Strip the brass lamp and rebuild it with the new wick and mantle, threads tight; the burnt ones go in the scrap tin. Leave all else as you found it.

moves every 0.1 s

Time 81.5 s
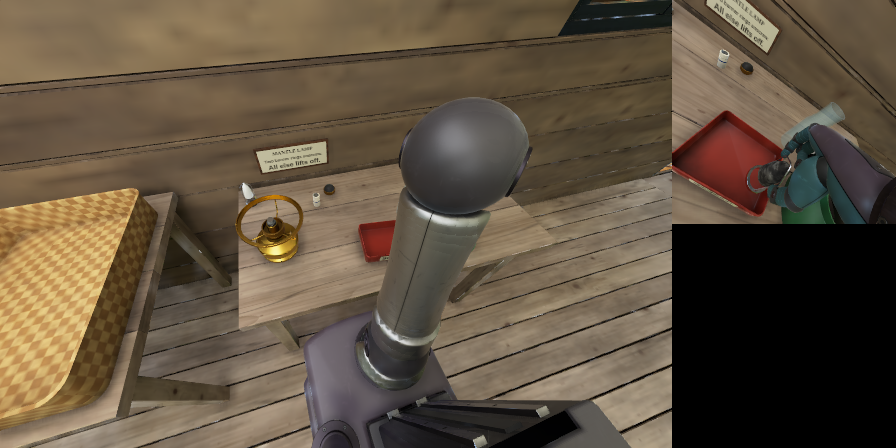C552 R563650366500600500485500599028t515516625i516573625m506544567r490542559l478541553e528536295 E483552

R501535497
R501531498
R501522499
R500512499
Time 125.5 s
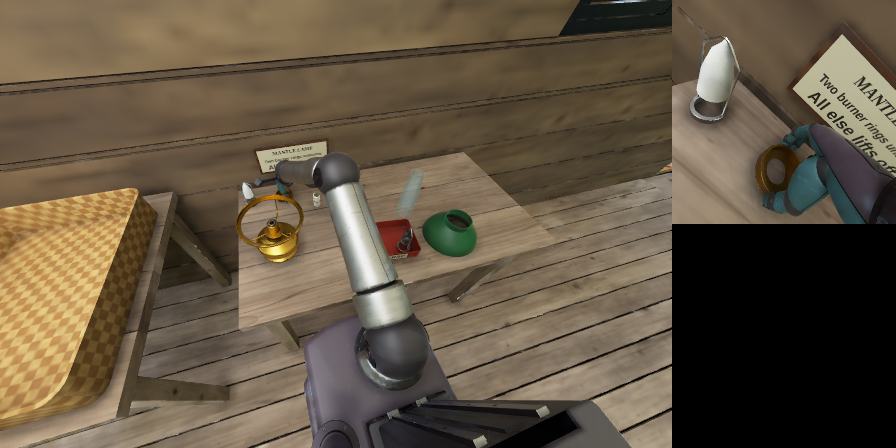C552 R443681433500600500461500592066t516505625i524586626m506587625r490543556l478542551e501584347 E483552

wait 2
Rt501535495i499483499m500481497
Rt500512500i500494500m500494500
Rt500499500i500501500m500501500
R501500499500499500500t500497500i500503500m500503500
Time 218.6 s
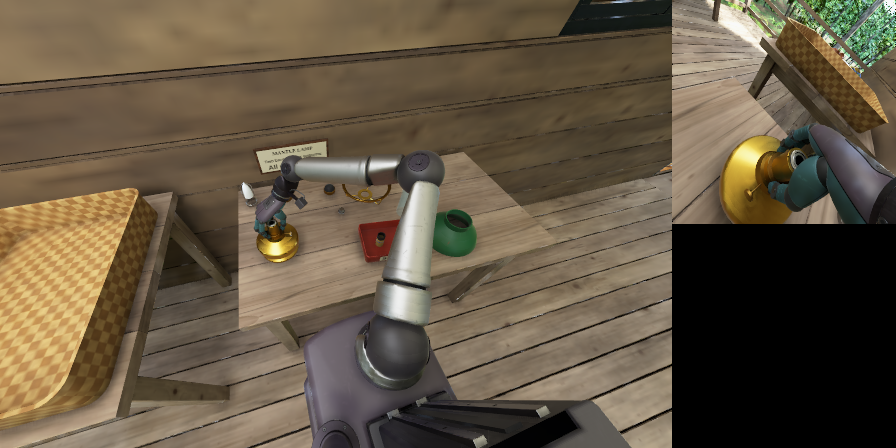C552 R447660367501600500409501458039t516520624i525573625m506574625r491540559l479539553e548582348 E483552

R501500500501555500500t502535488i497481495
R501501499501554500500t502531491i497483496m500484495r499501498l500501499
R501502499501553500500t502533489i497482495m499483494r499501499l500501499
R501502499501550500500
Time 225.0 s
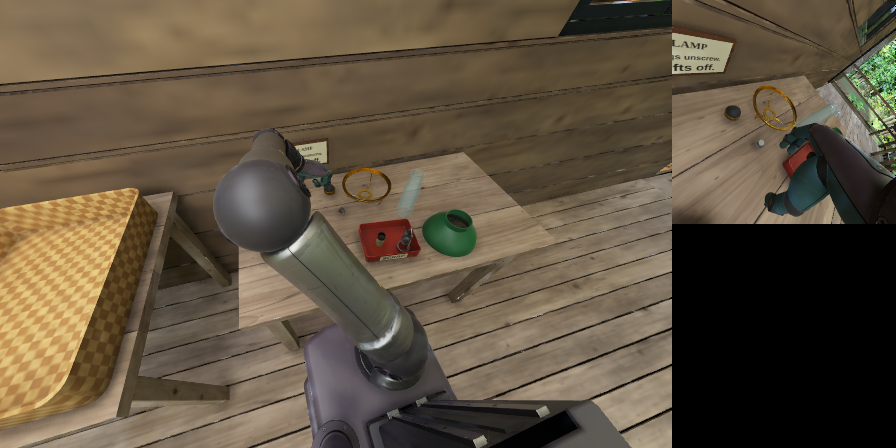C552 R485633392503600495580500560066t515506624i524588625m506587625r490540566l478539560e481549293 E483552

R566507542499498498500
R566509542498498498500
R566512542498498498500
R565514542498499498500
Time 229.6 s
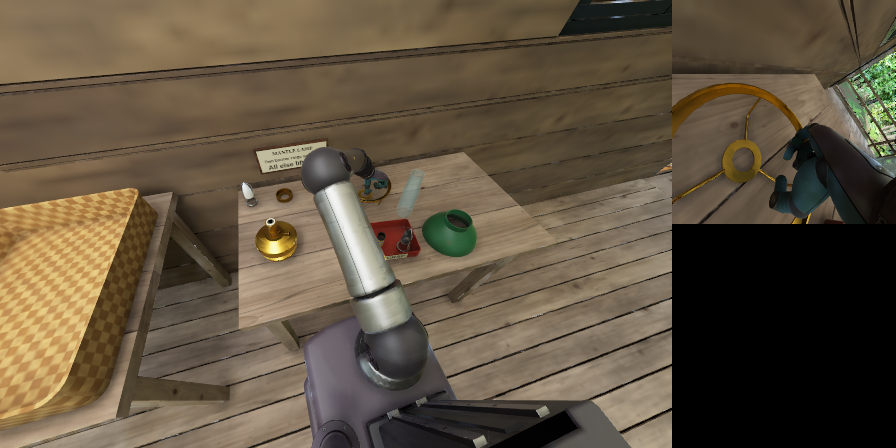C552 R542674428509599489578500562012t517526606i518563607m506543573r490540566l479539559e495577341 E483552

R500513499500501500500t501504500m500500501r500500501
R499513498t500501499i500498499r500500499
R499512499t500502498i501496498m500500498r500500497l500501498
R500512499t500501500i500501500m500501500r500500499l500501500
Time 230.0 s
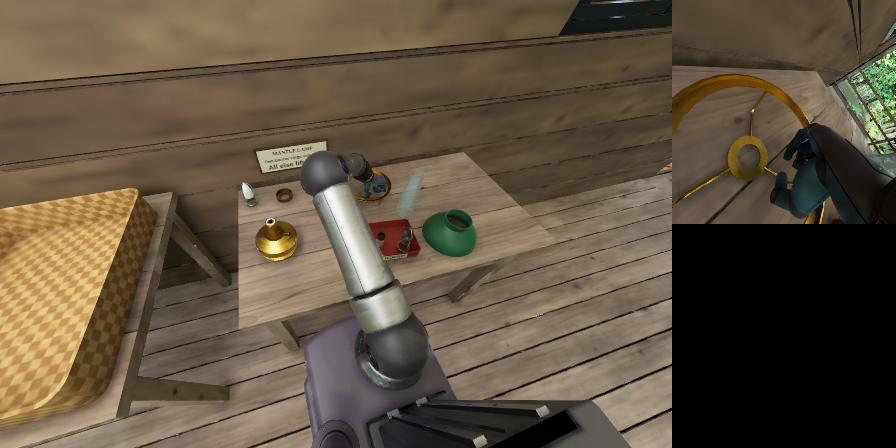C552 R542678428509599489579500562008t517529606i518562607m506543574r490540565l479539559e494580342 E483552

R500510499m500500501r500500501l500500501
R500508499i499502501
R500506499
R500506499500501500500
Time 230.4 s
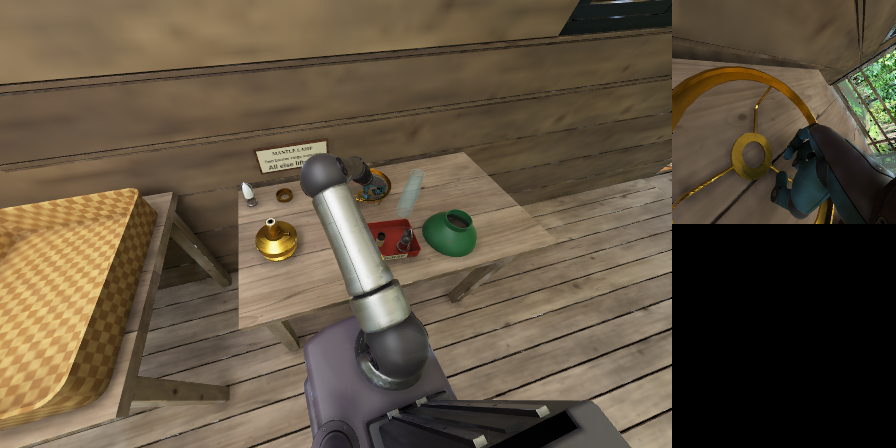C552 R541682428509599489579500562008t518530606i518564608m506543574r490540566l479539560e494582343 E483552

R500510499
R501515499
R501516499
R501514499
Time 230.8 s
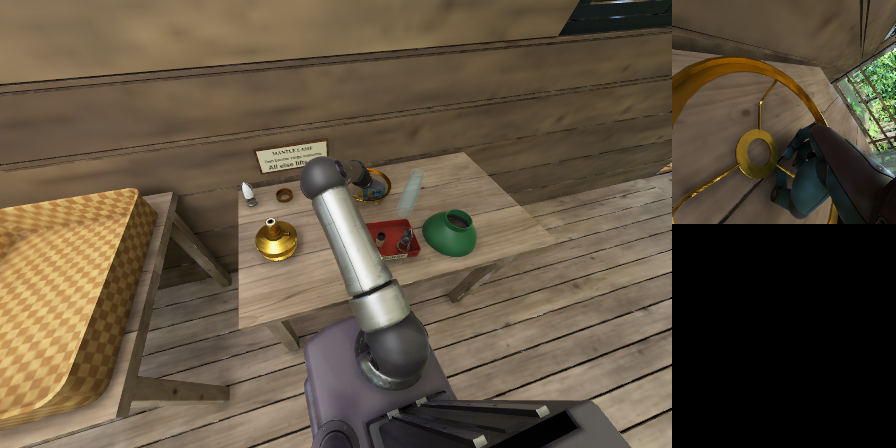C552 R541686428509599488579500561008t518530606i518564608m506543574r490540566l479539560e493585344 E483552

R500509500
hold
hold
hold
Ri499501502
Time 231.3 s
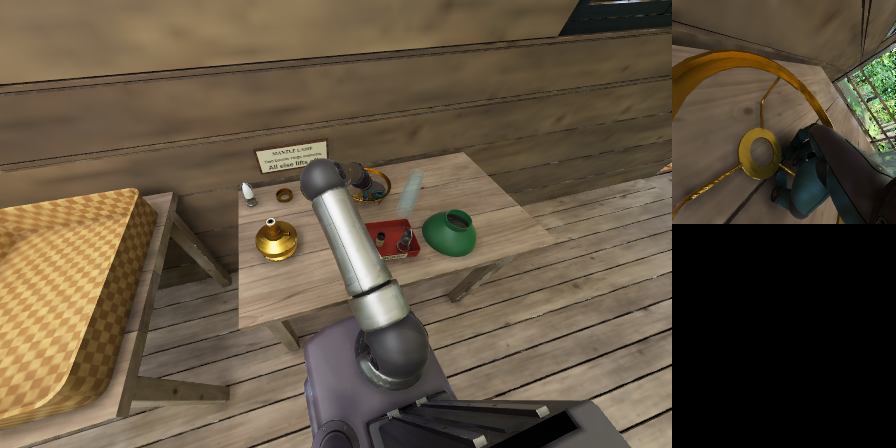C552 R542687428509599489579499561008t517530606i518563607m506543574r490540566l479539560e493586345 E483552

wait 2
Rt500505501i500497502
Ri500496501
Rt500504500
Ri500496501
Rt500501500i500496501
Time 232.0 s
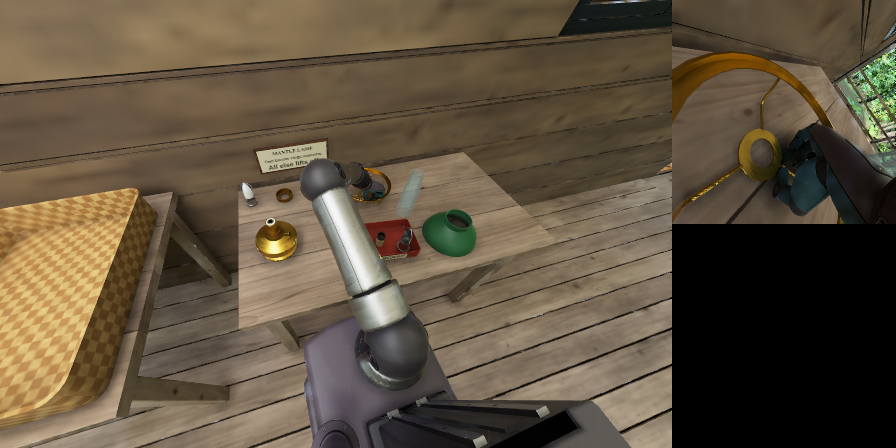C552 R542687429509599489579499561001t517535606i518559607m506543574r490540566l479539560e493586345 E483552

Rt500497500
Ri500496501
Ri500496501
Ri500496501
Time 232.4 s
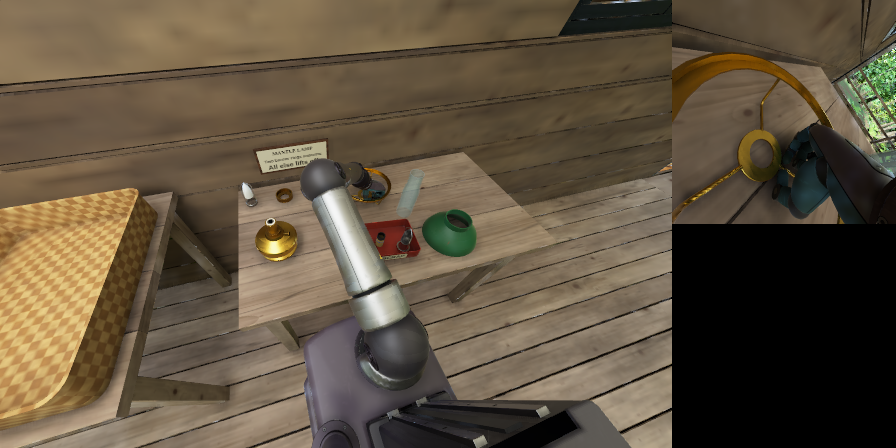C552 R542687429509599490579499561002t517533606i519556607m506543574r490540566l479539560e493586345 E483552

Ri500496500
Ri500496500
Rt501509496i501494496m500500499r500500499l500500499
Rt502518491i503487491m500500497r500500497l500500497
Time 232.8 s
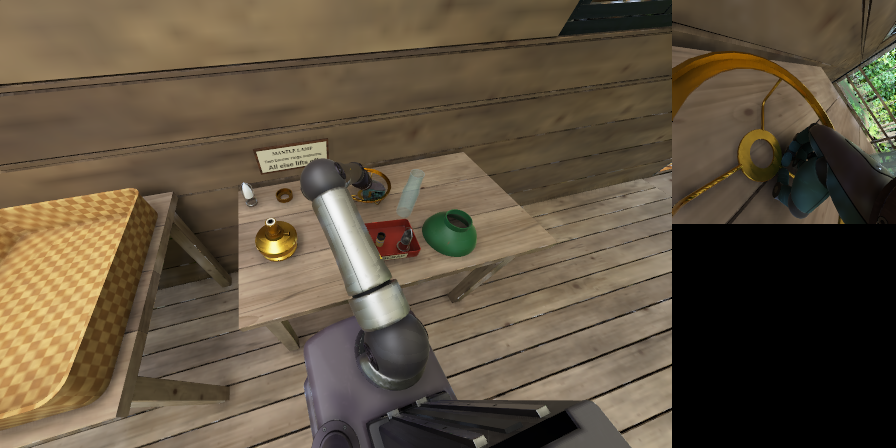C552 R541688428509599489579499561000t517535605i519552605m506543574r490540566l479539559e493587345 E483552

Rt503523486i504482487m500500497l501500497
Rm500500497r500500497
Ri504481487m500500497r500500497l501501497
Rt503522485i504481486m500500497r500500497
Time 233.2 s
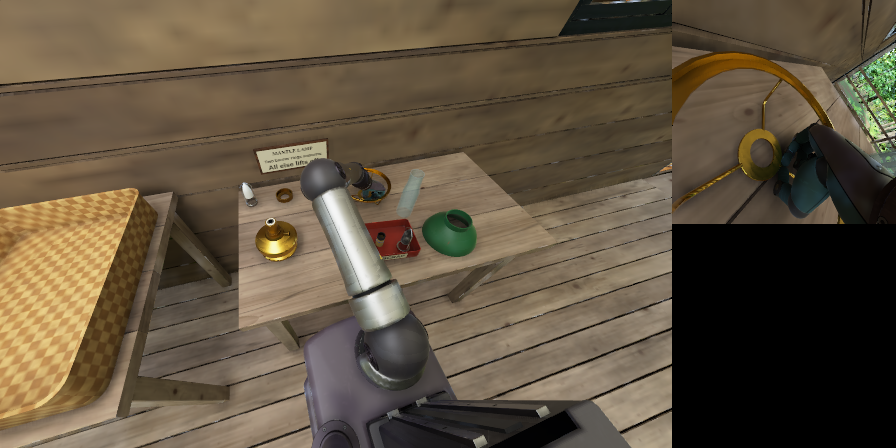C552 R541687429509599489579500561000t518536606i520552606m507543569r490540561l479540555e493586345 E483552

Rm500500497r500500497l500500498
Rm500500497r500500497l500500498
hold
Rm500500497r500501498l500501498
hold
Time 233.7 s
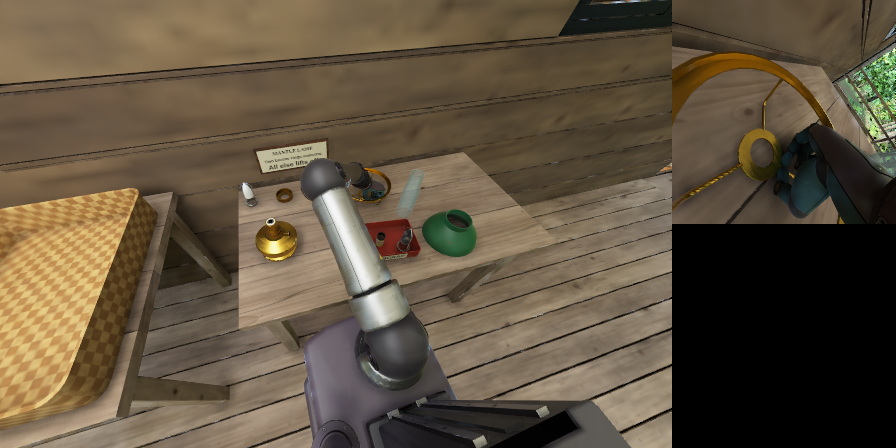C552 R541687429509599489579500561000t518537606i520552606m507543566r491540558l479540553e493586345 E483552

hold
R500502497500500501500m500501498r499501499l500501499
R501500497501500501500
R501497497502500502500
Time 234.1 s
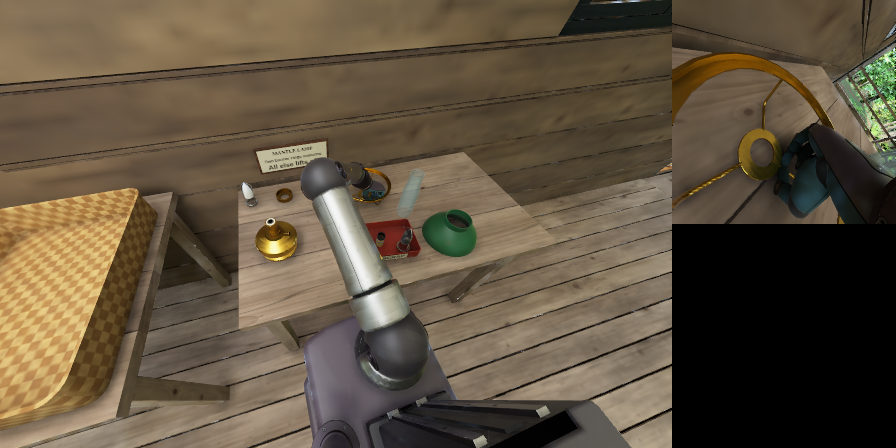C552 R541687428508599490579500561000t518537606i520552606m507544563r490541557l478542551e494586345 E483552

R501494497503500502500m500501500r500501499
R501489498504500503500
R501486498505500504500t502519487i503484488m500501499r500501499l500500499
R501483499506500504500t501514490i502488491r500501499l500501499
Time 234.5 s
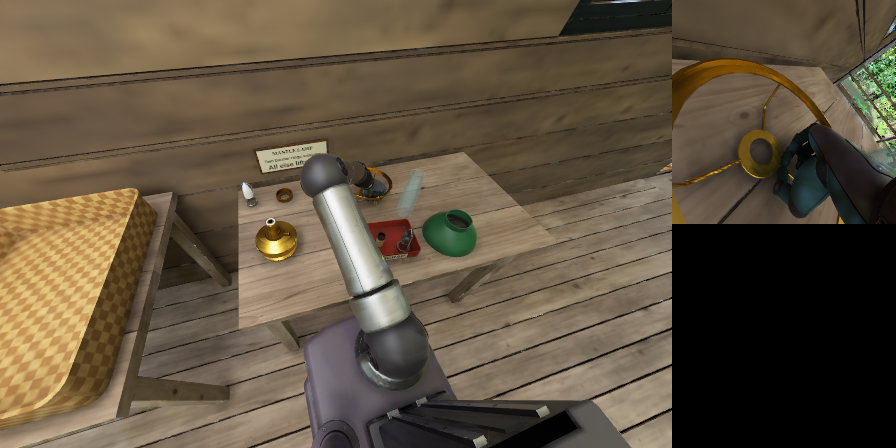C552 R541684428504600495579500561000t518537607i520551607m507546562r490542556l478542551e494582343 E483552

R501482498505500504500t502516489i503487490
R501483499504500503500
R501485499503500503500i503486489m500500501
Rt502519487i504484487l500499500
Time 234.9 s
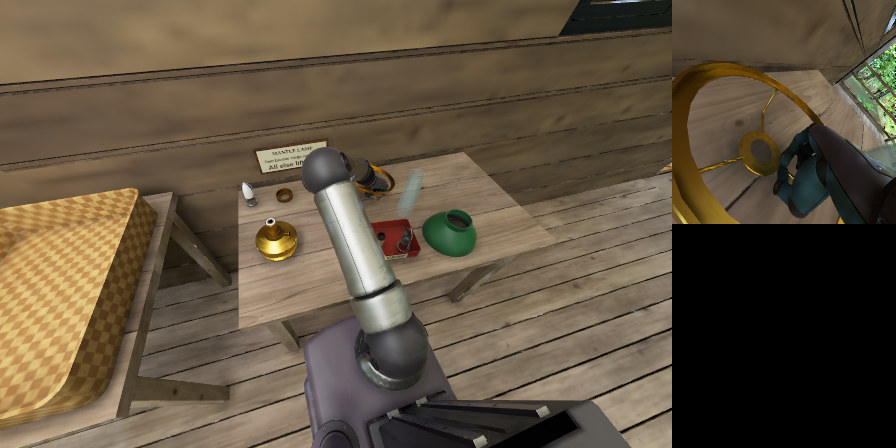C552 R541679428501600499579500561000t518537606i519551607m507546562r490543555l478543550e495577341 E483552

Rt502521485i504482485
R501498499t503522484i505481484
Rt503524483i505479483
hold
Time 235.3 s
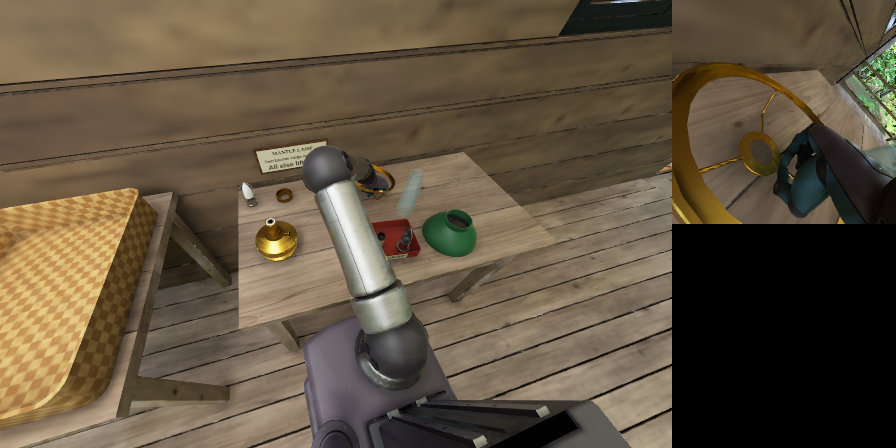C552 R541678428500600500579500561000t518537607i519551607m507546563r490543555l478542550e496576340 E483552

R501499499501500500500
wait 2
R500499500
hold
R500498500
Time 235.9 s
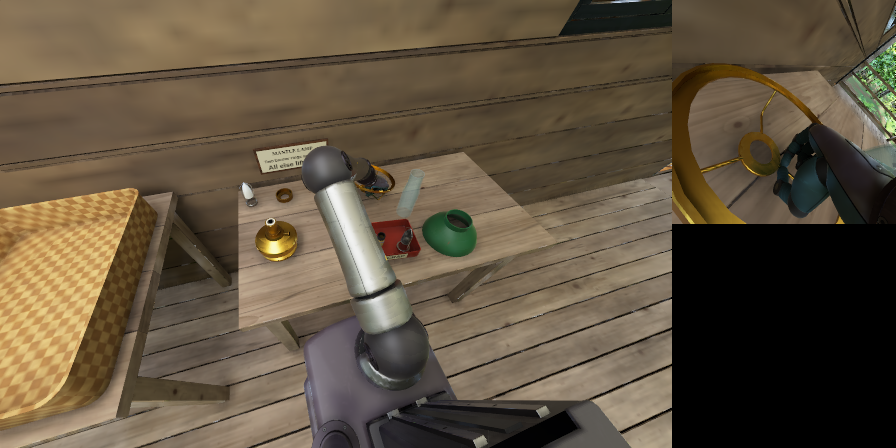C552 R542678428500600500579500561000t518537607i519551608m507546563r490543555l478542550e496576340 E483552

R500492499
R498485497
R489474491500498500500
R478467483500496500500
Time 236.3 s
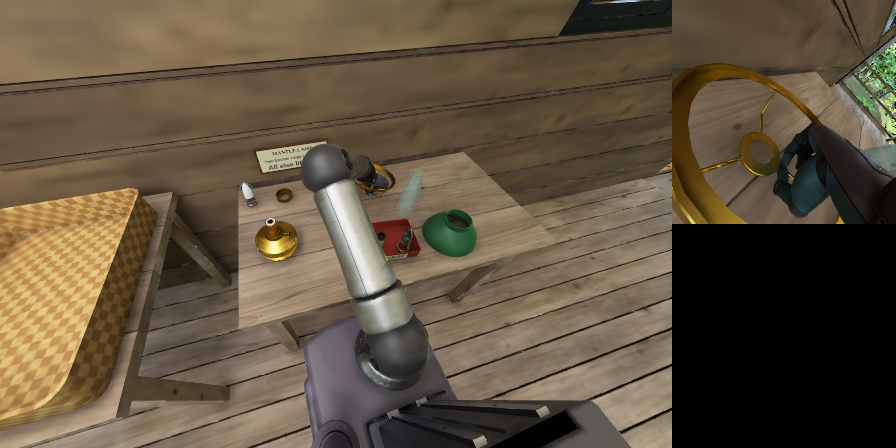C552 R540674427500600500579500562000t518537607i519551608m507546563r490543555l478542550e495573338 E483552

R464461472500491500500
R453459463500487500500
R446459458500483500500
R442462455500482500500
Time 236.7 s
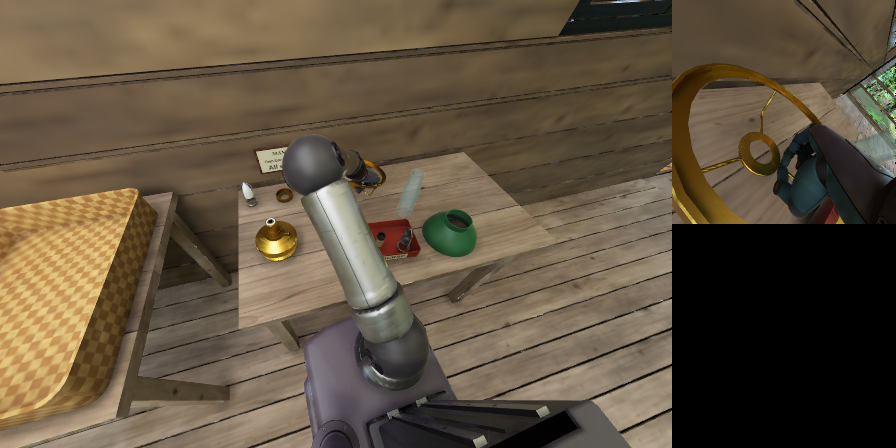C552 R526661417500600500570499571000t518537607i519551608m507546563r490543555l478542550e490560323 E483552

R441465454500482500500
R440467453500482500500
R439469452499481500500
R439471452499481501500
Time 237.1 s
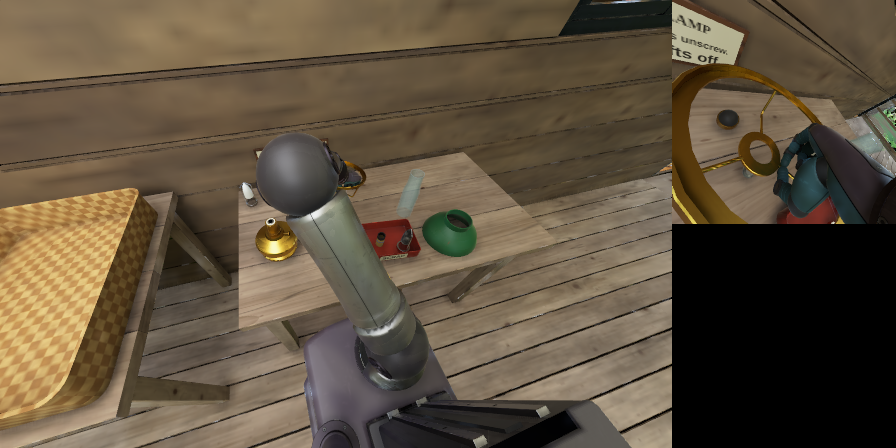C552 R505650401501600501553499585000t518537607i519551608m507546563r490543555l478542550e489548303 E483552

R438473452499482501500
R438475452500482501500
R437478451500482500500
R437482451500481500500t502524483i505479481
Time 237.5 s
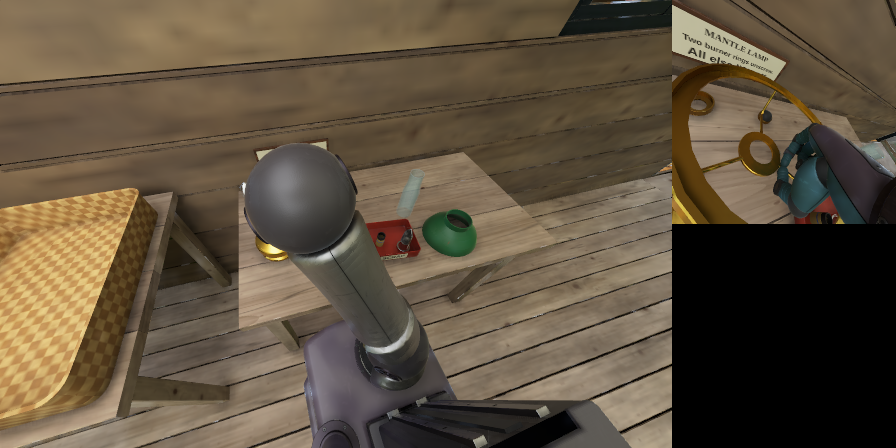C552 R484641386500600501534499594000t518537607i519551608m507546563r490543555l478542550e493541286 E483552

R437488451499482500500
R440495453499483500500
R450507461500488500500
R463517470500492501500
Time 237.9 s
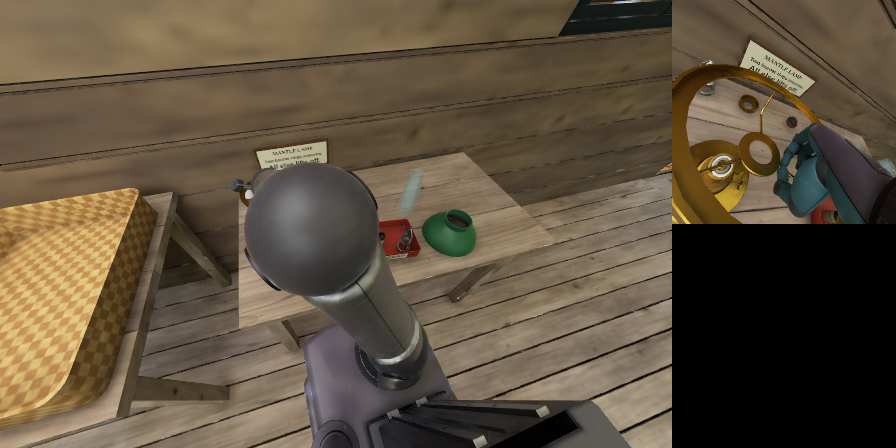C552 R463639371501600500515499599000t518537607i519551608m507546563r490543555l478542550e495539277 E483552

R479523482
R491523491
R498516497
R500508499
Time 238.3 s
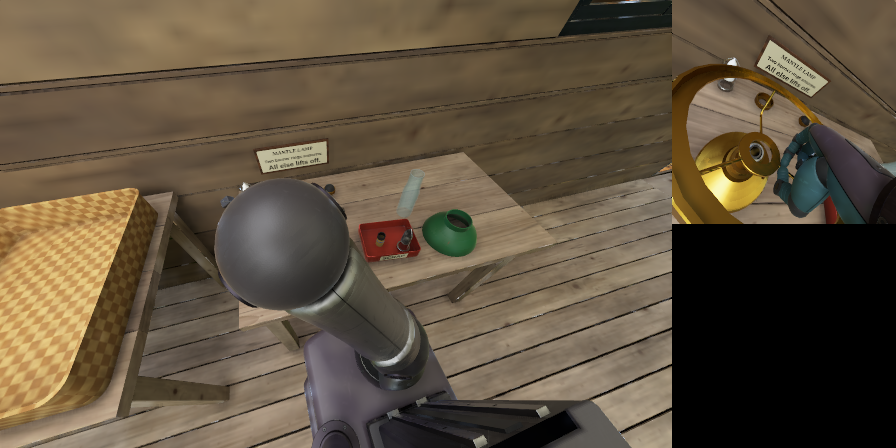C552 R458647366500600500512500599000t518537607i519551608m507546563r490543555l478542550e490541276 E483552

hold
hold
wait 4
R501499500500499500500
hold
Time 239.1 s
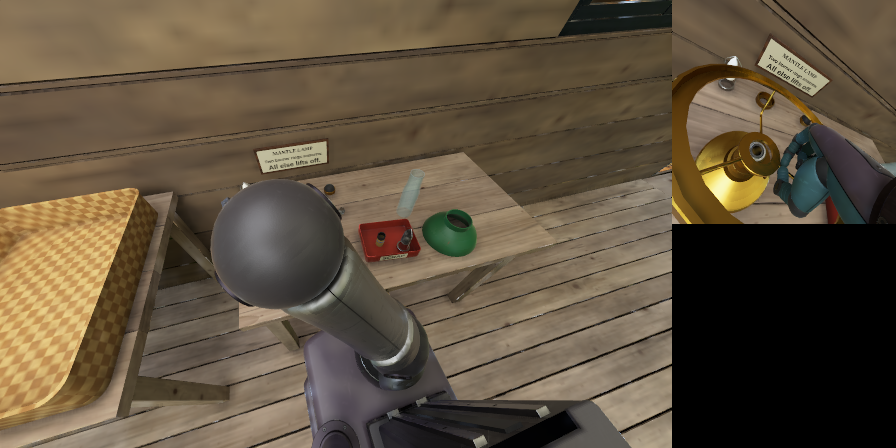C552 R457648366500600500511500599000t518537607i519551608m507546563r490543555l478542550e489541276 E483552

hold
hold
R501501500509500500500
R500504500517501499500
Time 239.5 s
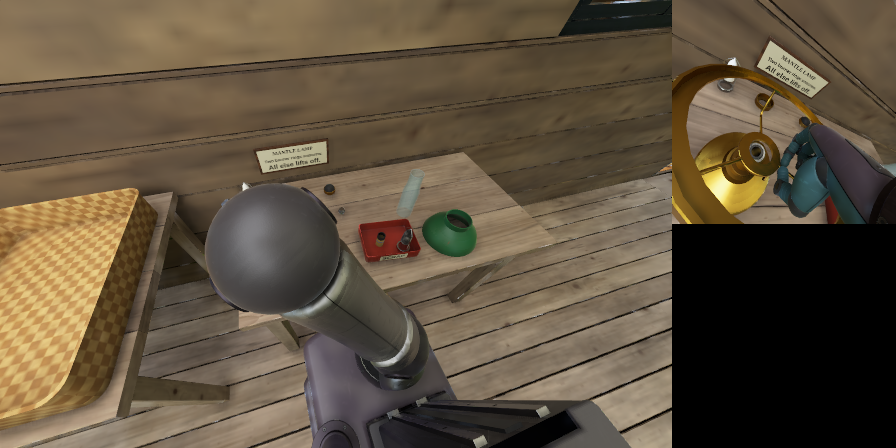C552 R457648367501600505511495599000t518537607i519551608m507546563r490543555l478542550e488542275 E483552

R498506499519500499500
R497505499516500500500
R500506500
R501507500
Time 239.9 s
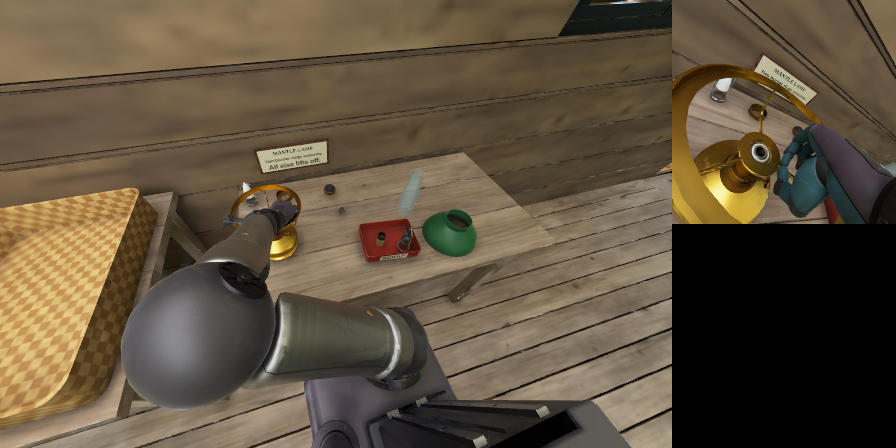C552 R457650367501598521511479597000t518537607i519551608m507546563r490543555l478542550e475551263 E483552

hold
R501503499501500500500
hold
hold
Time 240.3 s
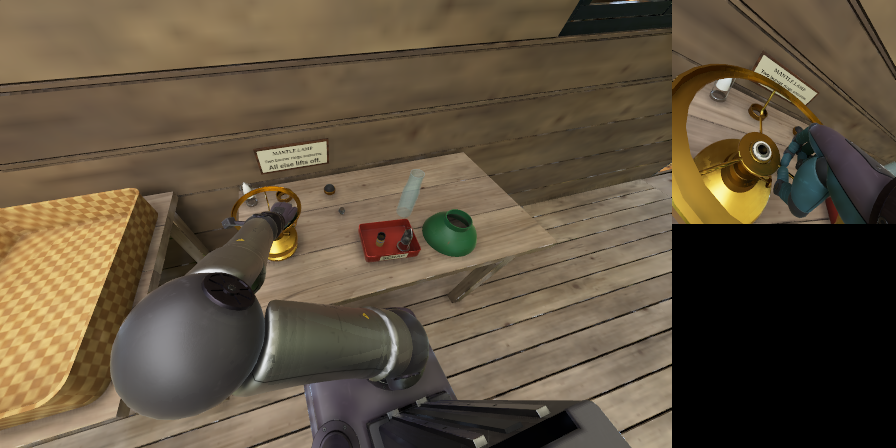C552 R457652367501598522511478597000t518537607i519551608m507546563r490543555l478542550e473553261 E483552

hold
hold
R501506500t502523483i506478480
R501514500
R501520500
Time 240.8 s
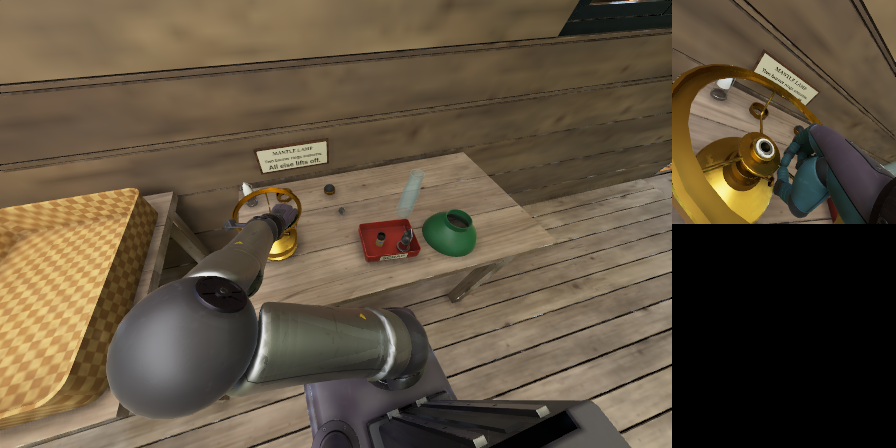C552 R457655367502598522511478597000t518537607i519551608m507546563r490543555l478542550e471554261 E483552

R501521499
R502518499
R502513499
R501507500
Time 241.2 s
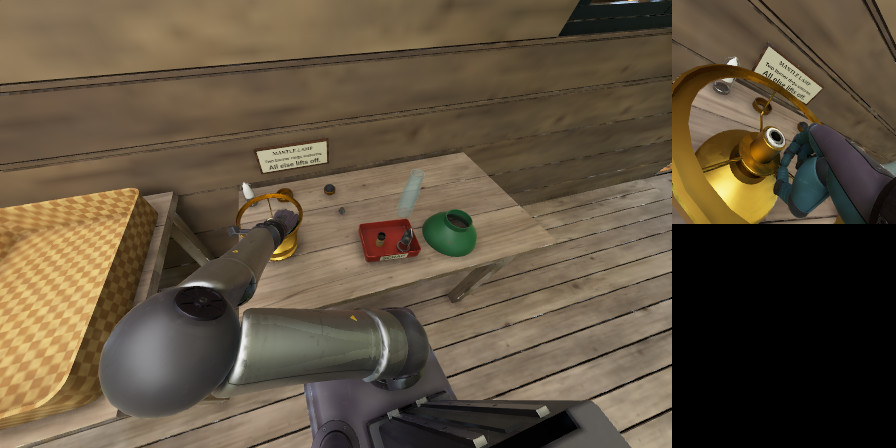C552 R457661367501598522511478597000t518537607i519551608m507546563r490543555l478542550e465560261 E483552

hold
R501500500
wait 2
R501500500499500500500t500513493i503487491
R501500500498500499500t500501500i500499500
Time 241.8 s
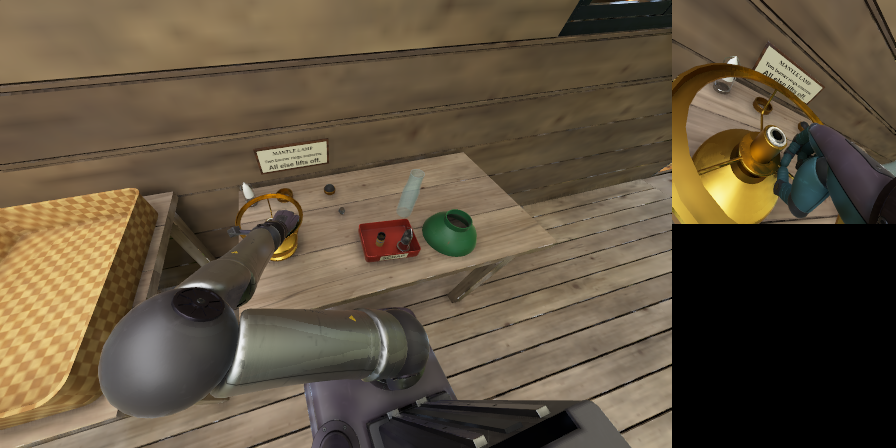C552 R457661367501598522511478597000t518537607i519551608m507546563r490543555l478542550e465560262 E483552

R501500500497500498500t500498500i500502500
R501500500495500497500t500496500i499504500
R500500501491501495500t500490500i498513500m500500502r500499502l500499501e521478532
R500498502488501494500t499488501i498516500m500498506r500498506l500499503
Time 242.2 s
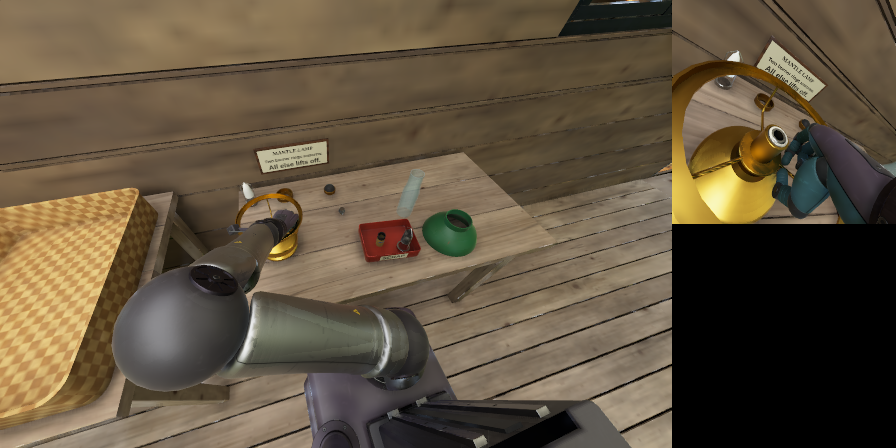C552 R457661367505599516511483598004t518532607i518557608m507546563r490543556l478541551e468556267 E483552

R499496503485501492500t500494501i499511500m500500506r500499504l501498506
R499493502485501492500t500499499m500500506r500497504l501500504
R499488501489500495500m500499505r500499505l501500502
R500482500494500497500m500499504l500500502
